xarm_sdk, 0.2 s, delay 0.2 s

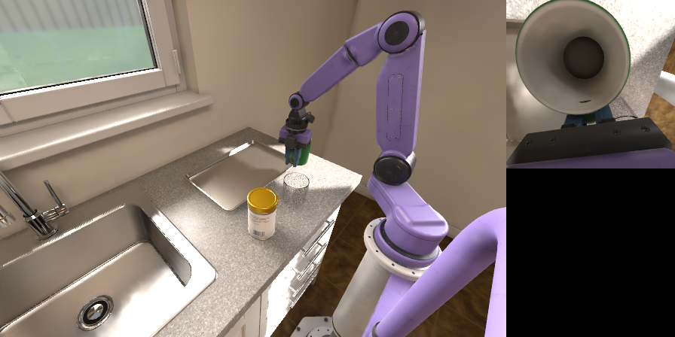R 381 -75 1002, -1 0 -100, -97 -24 1, 18. Camera 40 477 1441, 56 -58 -60, -72 -69 0
arm.set_servo_cartesian([380.7, -75.0, 1002.5, 179.6, 0.1, -76.4])
arm.set_gripper_position(165)

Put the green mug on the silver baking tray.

arm.set_servo_cartesian([466.5, -49.8, 1002.9, 179.6, -0.1, -60.9])
arm.set_gripper_position(0)
